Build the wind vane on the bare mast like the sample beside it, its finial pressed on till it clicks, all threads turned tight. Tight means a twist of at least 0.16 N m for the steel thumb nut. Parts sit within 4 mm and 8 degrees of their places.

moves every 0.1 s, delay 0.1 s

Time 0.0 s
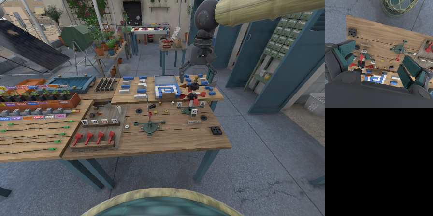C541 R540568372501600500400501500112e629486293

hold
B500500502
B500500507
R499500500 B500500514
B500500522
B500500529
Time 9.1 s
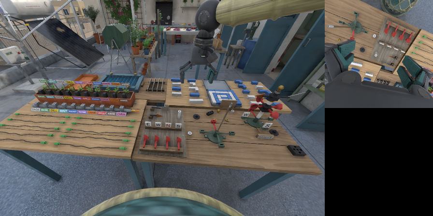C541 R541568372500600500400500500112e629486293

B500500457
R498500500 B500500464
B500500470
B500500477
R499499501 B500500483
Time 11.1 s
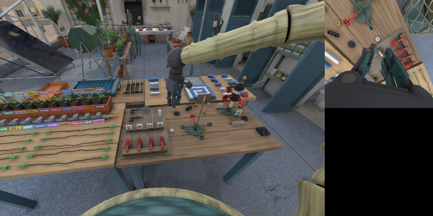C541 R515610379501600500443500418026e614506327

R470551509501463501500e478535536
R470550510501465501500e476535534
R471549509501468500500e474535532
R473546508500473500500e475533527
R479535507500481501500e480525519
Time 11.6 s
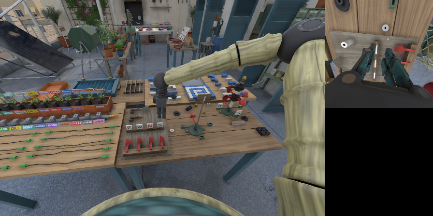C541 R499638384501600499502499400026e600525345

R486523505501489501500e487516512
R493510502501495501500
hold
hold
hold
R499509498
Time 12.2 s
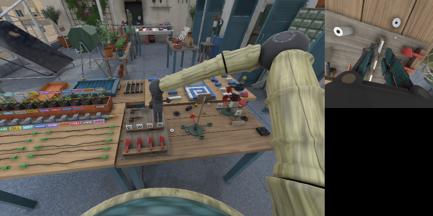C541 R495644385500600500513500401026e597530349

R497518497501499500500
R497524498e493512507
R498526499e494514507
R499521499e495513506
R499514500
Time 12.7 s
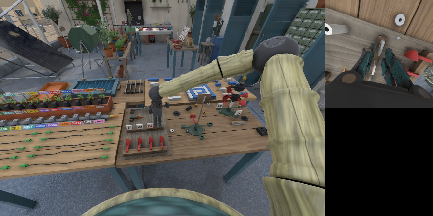C541 R494655384500600500514500401026e594536352

R500506500
R500502499
hold
R500500500500500500474
hold
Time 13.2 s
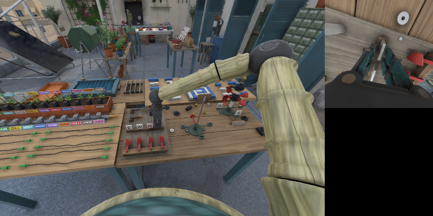C541 R494657384500600501513501401026e593537352

hold
hold
hold
hold
R500492500
R500483499
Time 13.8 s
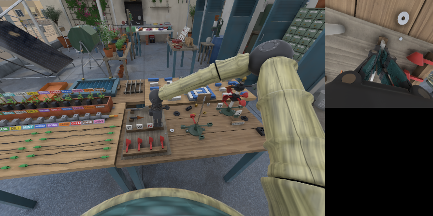C541 R494658384500600501513501401005e593537352

R502472498e508485492
R508464496e514482488
R526464489e531479480
R543471481e545481474
R553480477e552487470
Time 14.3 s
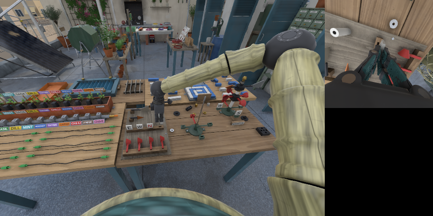C541 R500642382500600501513501401005e602527346

R556488476e553492468
R556494475e554497466
R557498475e552501465
R557504475499500499500e550505464
R557508475e549510462
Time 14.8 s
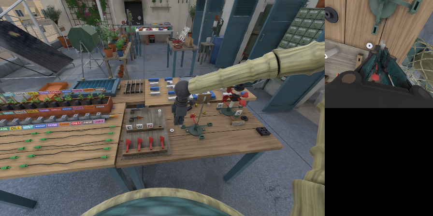C541 R533636368499600501513501401005e637525324

R555511476e547513461
R551513478e542516463
R538512483e530514472
R525510489e520510481
R511505495e508505492
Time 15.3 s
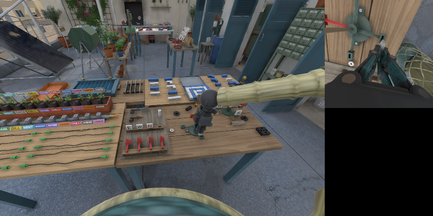C541 R559642356499600500513500401005e657532306

R503502498
hold
R500500500
R500500501
R498499505
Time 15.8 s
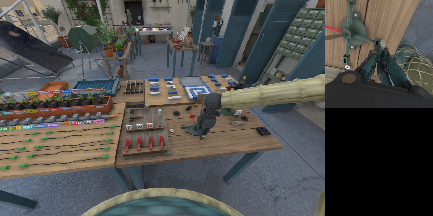C541 R561643356500600500513500401005e658532305

R498499509
R498501507
R499503503500501500500
R500503501
R500504500
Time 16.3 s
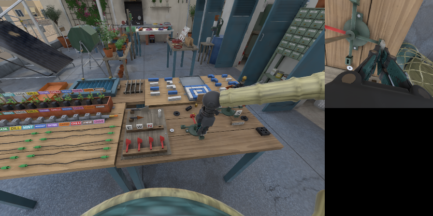C541 R561643358500600500512500401005e656532307

R500506500
R499507500
R499509500
R500511500
R500506500
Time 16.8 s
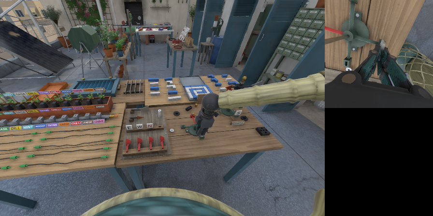C541 R561648358500600500512500401005e655533309

hold
hold
R500501501
R500502501
hold
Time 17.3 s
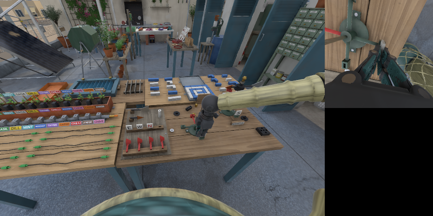C541 R561649359500600500512500401005e655534310

hold
R500502500501500500514
hold
hold
hold
R493497499e495501505
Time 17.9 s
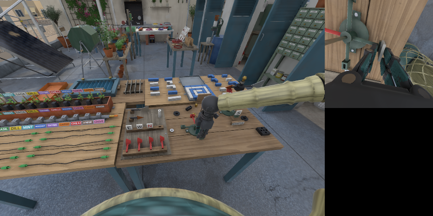C541 R561649358500600500512500401020e655534309

R482495498e488496512
R467493498e477491522
R452491499e466488531
R443491502499500501506e458489536
R440494506499500503500e455492536
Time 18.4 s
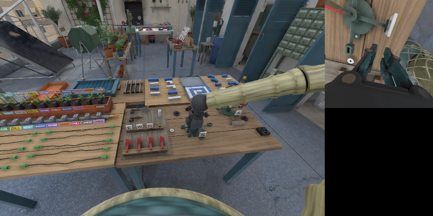C541 R540646358500600500512500401025e641529323

R440497510500500504500e454497535
R439497512500500504500e455499533
R439497512499500504500e456501530
R438498513500500505500e455504528
R439499513500500505500e457506525
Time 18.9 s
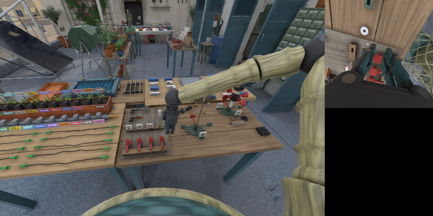C541 R510644363494600499512500401026e619528338

R440498513500500505500e457507523
R440498514500500505500e457509521
R439498515500500505500e456510520
R439499514500500505500e455512518
R440499514500500505500e454513516
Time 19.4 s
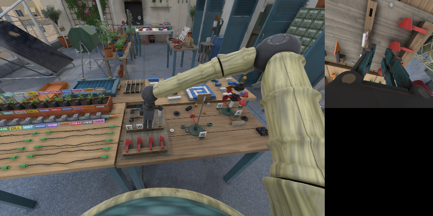C541 R473644371485599498513500401026e589533352

R441499514500500504500e455513514
R442498514500500504500e455514512
R451499512e462511508
R465499509501500502500
R481499506501500502500
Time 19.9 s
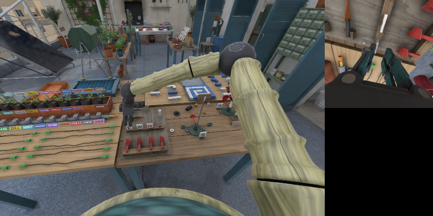C541 R445643377481598497513499401026e566539358

R493499503
hold
hold
hold
R500508501
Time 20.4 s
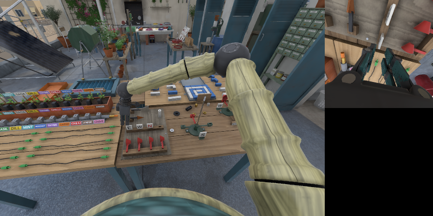C541 R443643378480598497513500401026e565540358

R500517502
R500523501501499500500e498514504
R500525500
R500520500
R500512500
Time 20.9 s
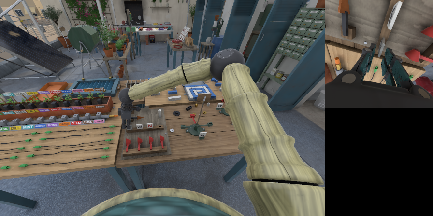C541 R443654378480598498514501401026e563546360

R500506500
hold
hold
R500500500500500500474
hold
hold
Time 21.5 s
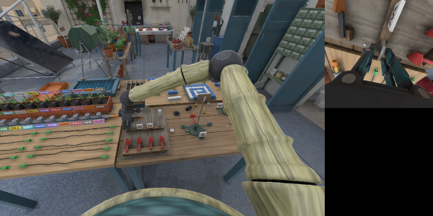C541 R443656378479598498514501401014e563546360

hold
hold
hold
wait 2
R500492501
R500484501
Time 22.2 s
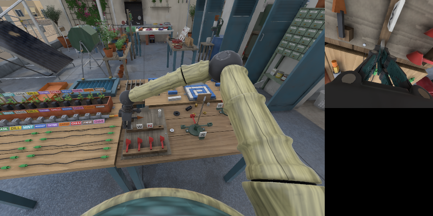C541 R443656378479598498514500401005e563546360

R503474502e510487496
R508467505e515485495
R524469514e527486494
R540477523e540493494
R549483527e546498493
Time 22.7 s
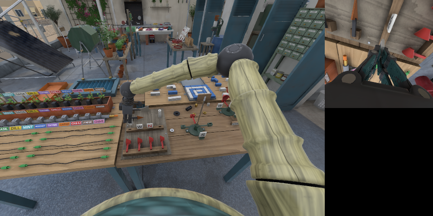C541 R451641383479598499514501401005e575540357

R552486527e546498491
R553487525e545500490
R552489524e542501489
R553491523e540501488
R554492522e541502486
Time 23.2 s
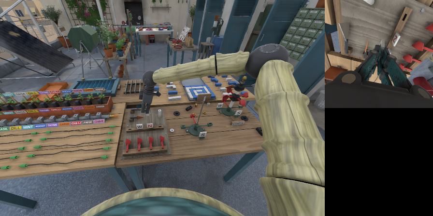C541 R477634396479598498514501401005e595540353

R556493520e540503485
R556494518e539504484
R556495517499500500500e538504483
R557496515e536504482
R557497512e536504480
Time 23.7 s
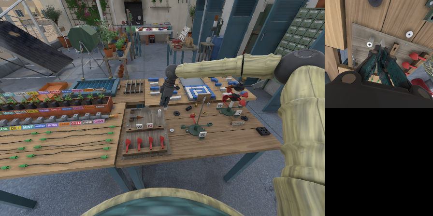C541 R511631408479598497514500401005e622542342

R558498509e535505479
R558498507e536506477
R559499504e535506476
R558502499e534505474
R558504494e535506471
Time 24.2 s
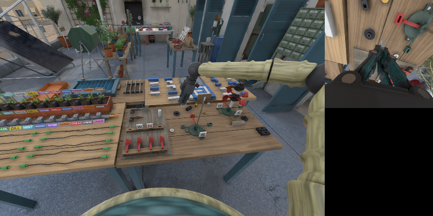C541 R544630412479598497514500401005e642546329

R557506487e536508468
R555508480e537511465
R549511471
R541513463
R530514457
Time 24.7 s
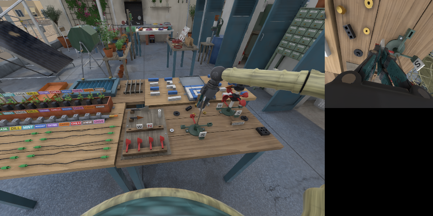C541 R574635401479598498513501401005e662551308

R520515455e527512463
R510513463e520512472
R503508476499501500500
R500504488
hold
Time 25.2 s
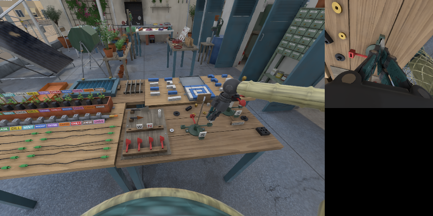C541 R582641384479598498513501401005e671555296

R500499500
hold
R499499500
R498499500
R498499500
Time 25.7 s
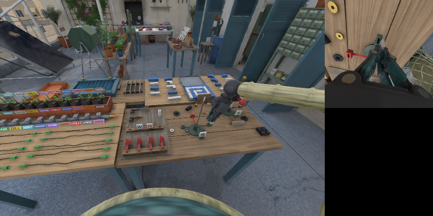C541 R582641382479598497513500401005e672555295

R498499500
hold
hold
hold
R499500504
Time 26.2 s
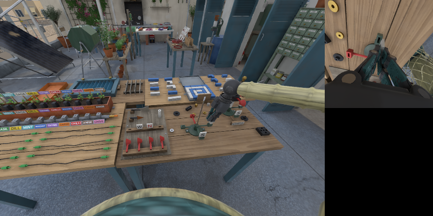C541 R582641383479598497513500401005e671555295

R500500508
R500501506
R500503502
R500504500501500499500
R499504500
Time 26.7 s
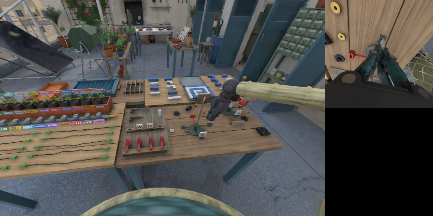C541 R582642385479598497513500401005e670555297

R499505500
R499507500
R500509500
R500510500
R499506500
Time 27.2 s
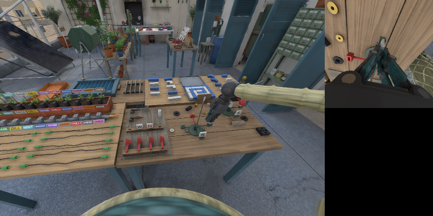C541 R582647385480598498513500401005e670556298

R499502500
hold
hold
R500500500500500500514
hold
hold
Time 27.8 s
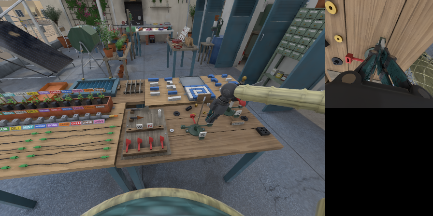C541 R582647385480598498513500401010e670556298

hold
R499493500
R499483500e502498496
R495472504e499493499
R487464512e492488509
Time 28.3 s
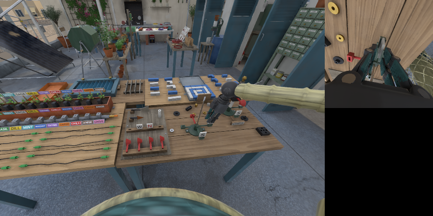C541 R582642385480598498513500401020e670555298

R476465524500500500506e482483523
R465476533e472482536
R459486536e466486542
R455492535e463488542
R452495532e462493541
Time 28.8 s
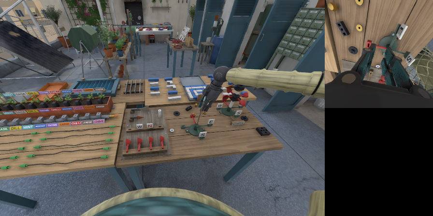C541 R565629400480598497513500401026e654546316

R447499530
R445503524
R444505518e459498534
R443508511e461502531
R443511505e462501527
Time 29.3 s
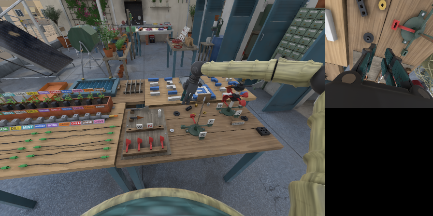C541 R536630414480598497513500401026e631544337

R442512497e464500523
R444513488e466500520
R446513480e469500517
R449513474e472499514
R452512469500500501500e474496511
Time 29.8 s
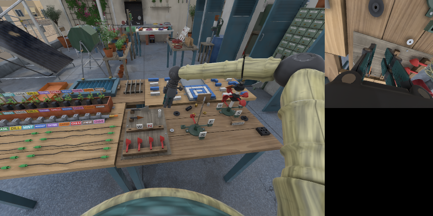C541 R505637408480598498513500401026e612544348

R455511465e474495510
R458510461e476494508
R463508460e477494507
R470506465e481494505
R480503475e486496503
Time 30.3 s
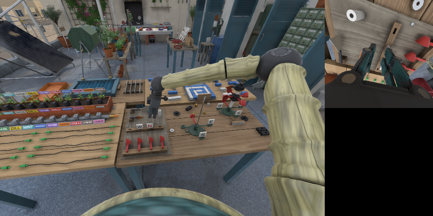C541 R483642390480598498513500401026e601541351

R488502485e492498502
Re498500501
R500500499
hold
hold
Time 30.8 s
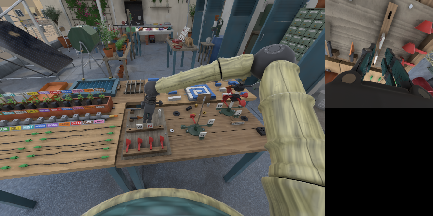C541 R477643382479598498513500401026e597540352

hold
hold
R501500500
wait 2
R500500500
hold
R500502500
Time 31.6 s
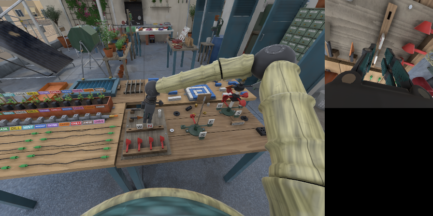C541 R478643382479598498513500401026e597540352

R500508500
R500516500501499500500
R500522500e495513505
R499524500e496514505
R500520500e496510504
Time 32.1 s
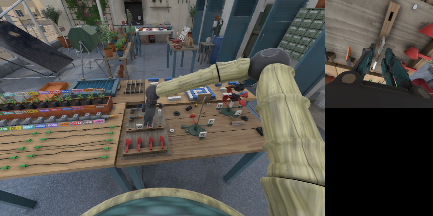C541 R478652383479598498514501401026e596544354

R500513500e496507503
R500505500
hold
hold
R499500500500500499474
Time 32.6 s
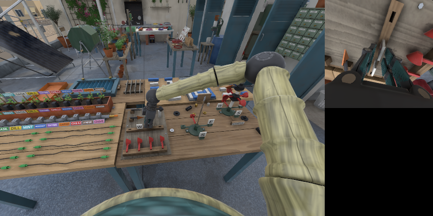C541 R478656383479598498514501401026e595546355

hold
R500500500500500500500
hold
hold
hold
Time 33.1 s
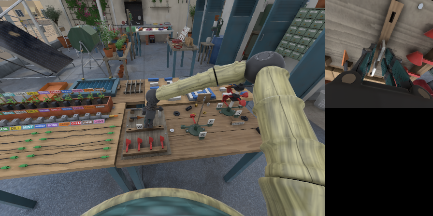C541 R478656383480598498514501401026e595546355

hold
hold
hold
hold
R499493500
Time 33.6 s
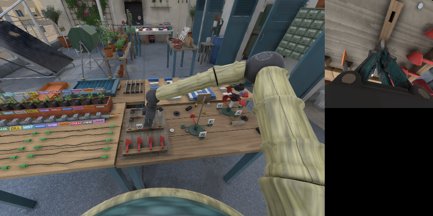C541 R478656382480598498514501401005e595546355

R500485500
R501474500e506488495
R505468501e511485492
R524472506e524489488
R543479511e540495483
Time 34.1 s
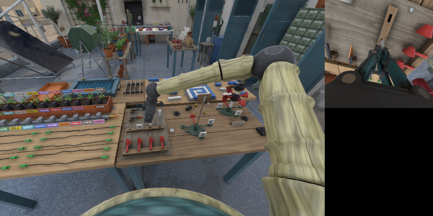C541 R483643384480598499514501401005e602539351

R554488513e545500481
R556495514e545503480
R555498514e542506480
R555500514e540507479
R555501514e537508479
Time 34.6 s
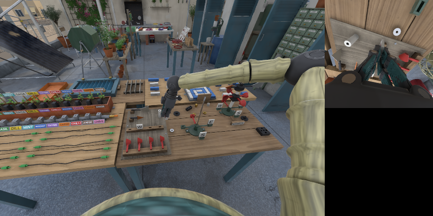C541 R513640392479598498514501401005e626542339

R555502514499501500500e535508478
R556502515e534509477
R556502515e532509477
R553502513e528509479
R548503512e523509482
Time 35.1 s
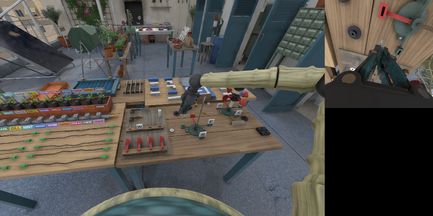C541 R544640400479598498513500401005e644547327

R537502510
R524501507
R510500503
R502499500
hold
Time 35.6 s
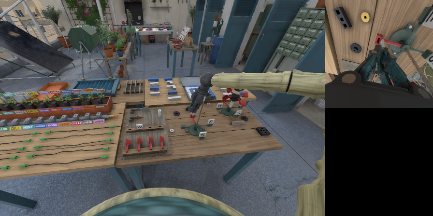C541 R556641403479598498513500401005e650549322

hold
hold
R499500500
hold
R498500500
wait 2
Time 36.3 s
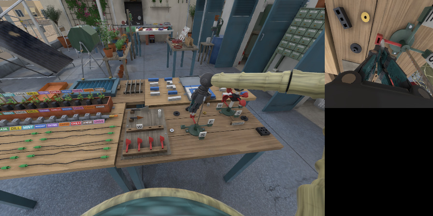C541 R556641403479598498513500401005e650549323

hold
R500499504
R501500508
R500502506
R500504502
R500504500
